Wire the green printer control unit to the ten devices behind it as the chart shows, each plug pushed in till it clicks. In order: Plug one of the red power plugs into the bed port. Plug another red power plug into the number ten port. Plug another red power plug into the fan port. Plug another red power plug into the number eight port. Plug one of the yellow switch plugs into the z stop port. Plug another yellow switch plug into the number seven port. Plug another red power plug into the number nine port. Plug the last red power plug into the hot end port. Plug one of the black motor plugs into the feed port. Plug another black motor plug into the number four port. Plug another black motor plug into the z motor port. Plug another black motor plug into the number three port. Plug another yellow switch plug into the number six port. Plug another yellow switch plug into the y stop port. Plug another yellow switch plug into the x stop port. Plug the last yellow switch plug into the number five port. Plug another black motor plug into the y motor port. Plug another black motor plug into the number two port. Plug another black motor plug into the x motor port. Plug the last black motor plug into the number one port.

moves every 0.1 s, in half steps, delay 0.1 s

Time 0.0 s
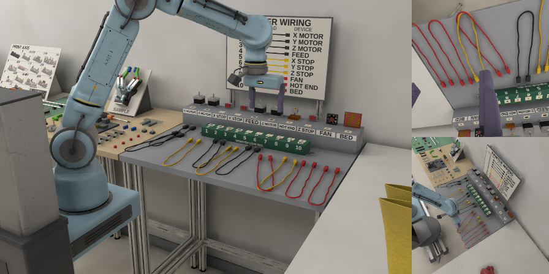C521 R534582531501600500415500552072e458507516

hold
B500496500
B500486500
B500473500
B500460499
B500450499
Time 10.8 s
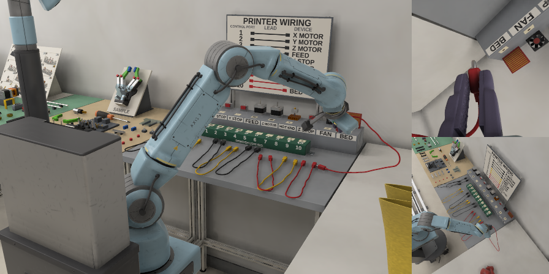C521 R605606562535574558435475572011e518548502

R548502585479458468500
R549502588487476481500
R549502581495490490500
R543500573
R538502563
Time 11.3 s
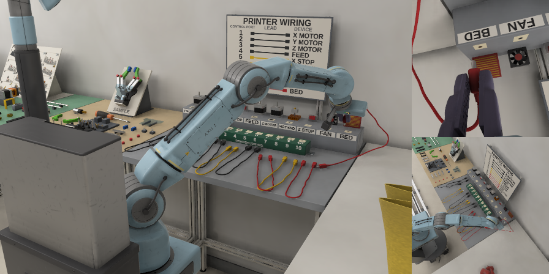C521 R616606582535575556415500552011e528562515

R532504555
R525514544
R519526532
R513538519
R506538508
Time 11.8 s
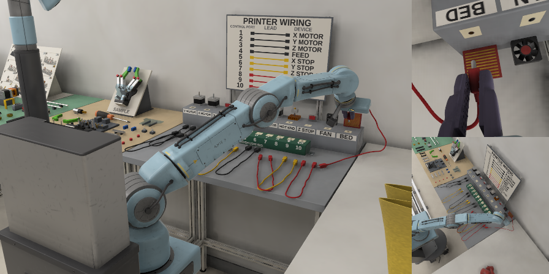C521 R624609595535575556415500552011e537582526

R501530503
R500518500
hold
hold
hold
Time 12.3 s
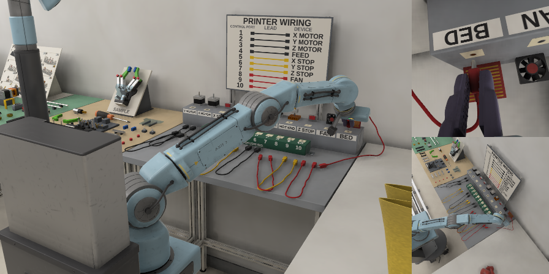C521 R625616597535575557415500552011e537583527

R499506502501498498500
R501508503
R501508503
R502508501
R500508500
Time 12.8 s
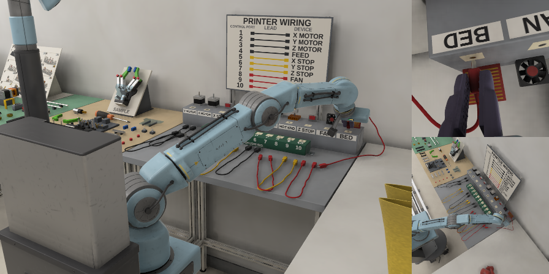C521 R625618597535574557414501552011e538584527

R500510500
R500514500
R500516500500500500500
R500520500
R500524500
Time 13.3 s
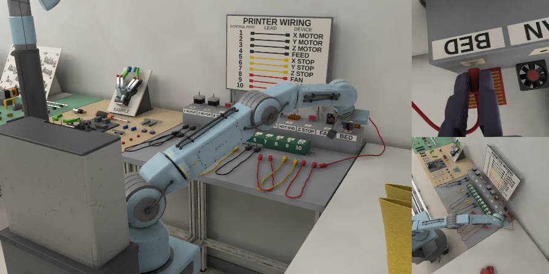C521 R625619597536573558414502552011e537582526

R502526501
R502528501
R502528501
hold
R500514500
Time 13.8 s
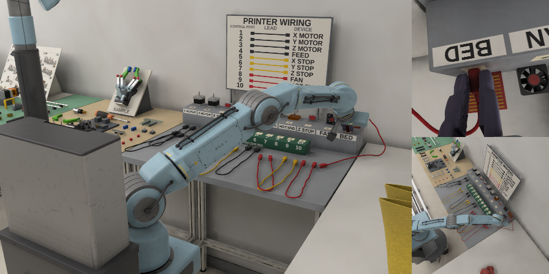C521 R625620597536573558414501551011e537582526

R500508500
R500504500
R500500500
hold
R500498500
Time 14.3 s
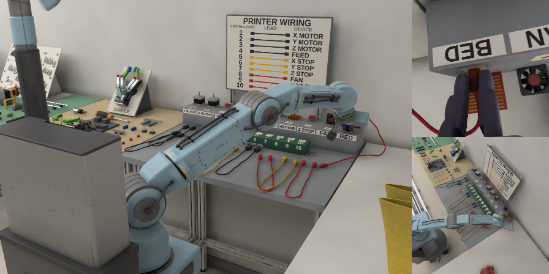C521 R625620597535574557414501552011e537583526

hold
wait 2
R500508500
R500512500500500500511
R500508500
R502498501
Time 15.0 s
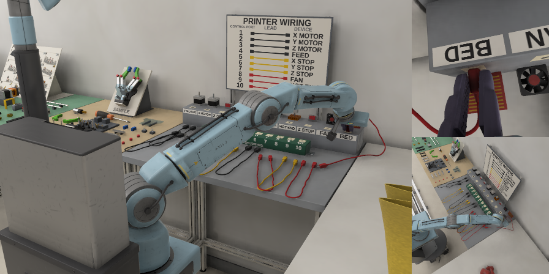C521 R625621597535574557414501552019e537583526

R500492500
R498492499
R494488494
R489478488
R487460483
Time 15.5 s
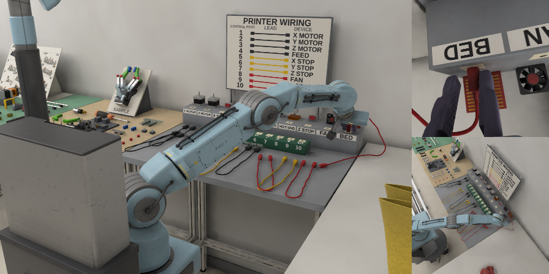C521 R624619596535574557414501552022e536580525

R487448481
R489446482501502503500
R487452481502504507500
R477460474506514525500
R463472458510528547509
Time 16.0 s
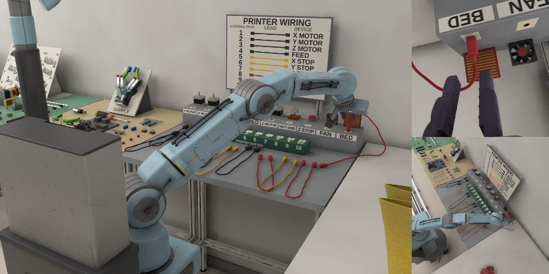C521 R620606591533575557416496554022e533572521

R451488446510540564500
R440496438508550578500
R437500437503556585500
R437504441497558585500
R447516455489560583500
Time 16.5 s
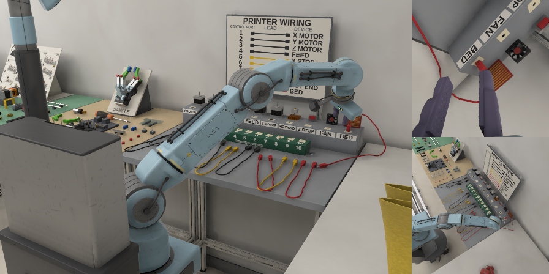C521 R606603576505583555466450579031e529563515

R461532477484558581500
R470556494477558581500
R475572500470558579500
R480578504466554571500
R484578505467548561500
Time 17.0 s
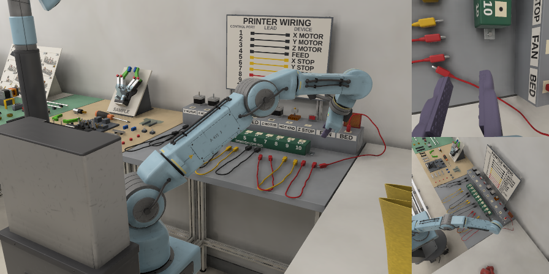C521 R597615572471584545546471584031e537578520

R489564503475534542500
R494542500484518524500
R496520501492508510500
R499508502499502504500
hold
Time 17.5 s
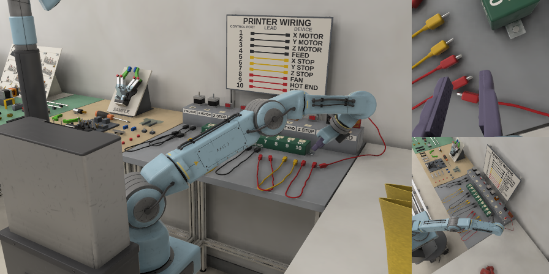C521 R595627572457581540568500573031e541587523

hold
R492502493498474487500
R484502486494446475500
R474502483491426470500
R470502482489416469500
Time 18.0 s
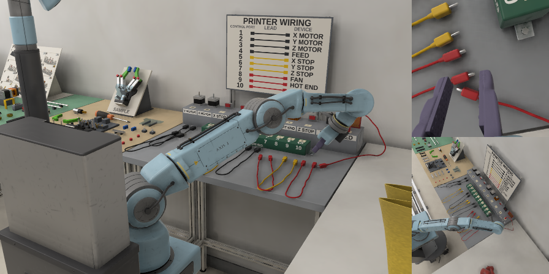C521 R593628571458587526547496588031e539585526

R473500480487418475500
R480498485488432485500
R490500492492460493500
R496500499497486497500
hold
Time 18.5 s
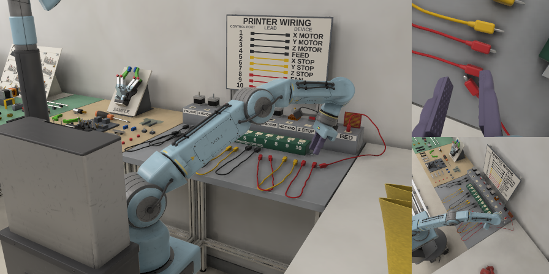C521 R587628567466594497492500600031e533580530

hold
hold
hold
R516504497500494500494
R533506496500490500500
R536506493499490502500
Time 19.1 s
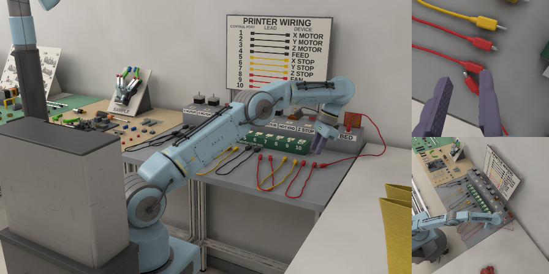C521 R591628566467594495488501599025e537586531

R527506494499492502500e544610500
R515508501502494501500e534594499
R504508506
hold
hold
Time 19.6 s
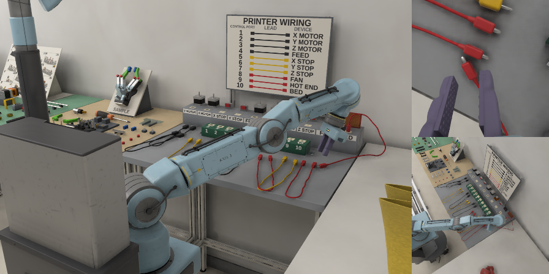C521 R595629566467594494483500599025e543603530

hold
hold
hold
R504502495498504499500e490474499
R504508495499508497500e480444496
R504514495500510494500
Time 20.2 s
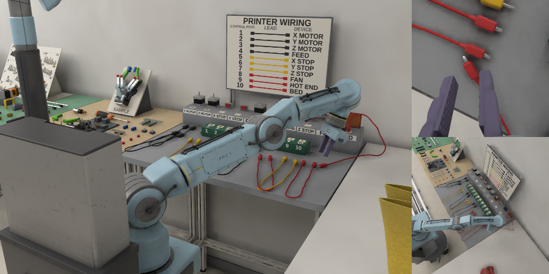C521 R595630565467594495486501599025e542597530

R503522497502512494500
R503528497501510496500
R503532497
R503530499
R501524498
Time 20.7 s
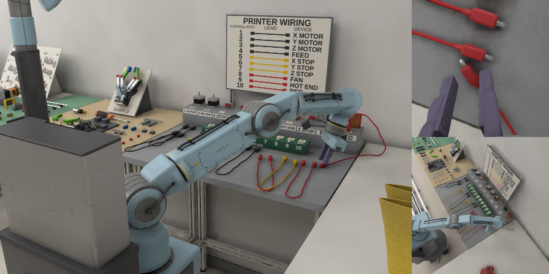C521 R596638565469595497493500600025e539590529

R500516500
R500510500
hold
R501500498501506498491
R503500492501524498500
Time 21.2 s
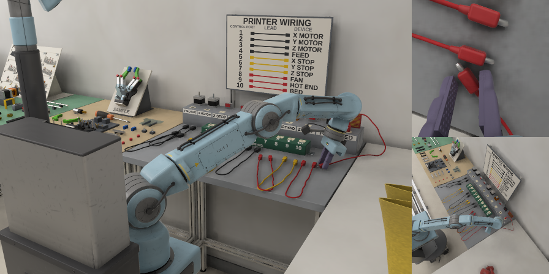C521 R596640565470595498494500600025e539589529

R505500485499546502500
R506500481502568513500
R506498481509584524500
R506496481518584535500
R506496483526574542500
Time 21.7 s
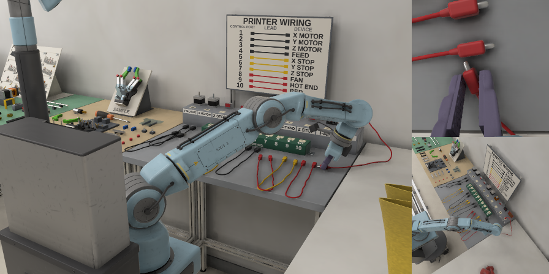C521 R597640560461588526555500584016e541585520

R504496489531546540500
R499496496533522534500
R500500500522506522500
R500500500511500510492
R497500501505500504492
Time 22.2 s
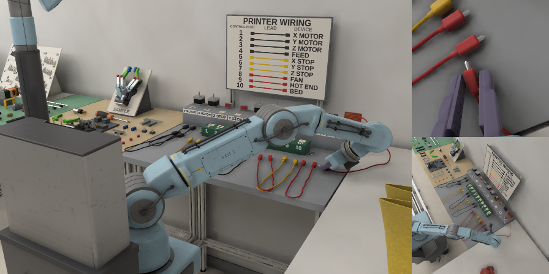C521 R598640559449568552572500570014e547589511

R498500499501500503493
R499500497500500500494
R498500499500500500494
R500500500500500500494
hold
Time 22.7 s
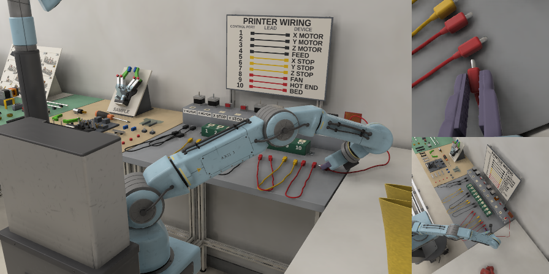C521 R597639558449568553572500570011e547589510

hold
R500494500
R500486500
R500474500503498497500
R499466502505496491500
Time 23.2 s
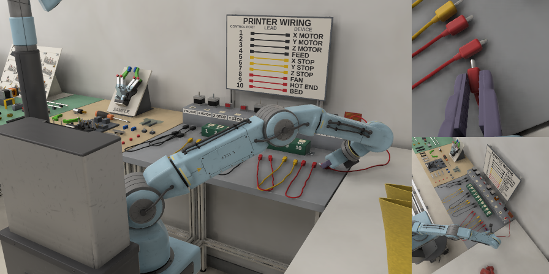C521 R597637558449568553572500570011e547589510

R497462508513488475500
R494462517523478457500
R489464526529468438500
R484466535531462426500
R477470545526458420500
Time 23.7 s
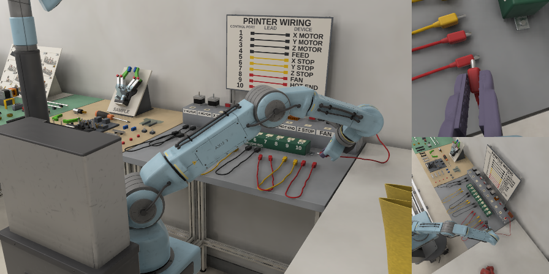C521 R595627564468574559543456579011e537570509

R474478553521456416500
R470488560516454415500
R470496558509456416500
R470500558502454417500
R470498558496454417500
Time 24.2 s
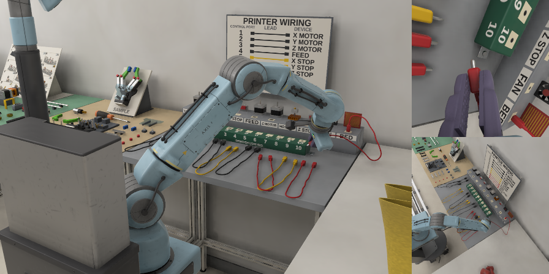C521 R587624579503578562464443574011e522554509

R477500558490454417500
R483500558485458419500
R493502554483464431500
R500502551486472447500
R507504542491484470500
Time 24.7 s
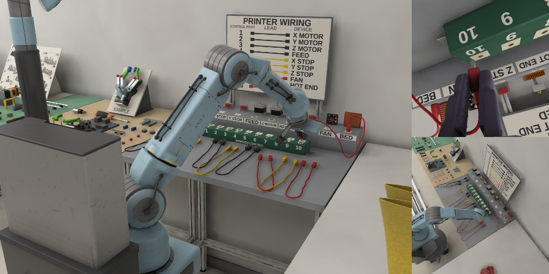C521 R584624594533574559417493555011e514550515

R510504533496494488500
R510502520
R507500511
hold
hold
